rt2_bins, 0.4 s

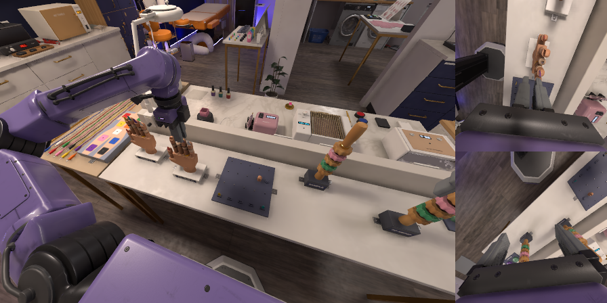R 319 -300 395, 0 0 -100, 50 87 0, 94. L 418 296 258, 0 0 -100, 100 5 0, 13. Base. Camera 122 26 617, 61 22 -76, 34 -94 0

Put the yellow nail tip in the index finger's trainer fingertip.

0 128 128 128 128 128 128 0 110 72 83 128 128 128 221 128 128 128
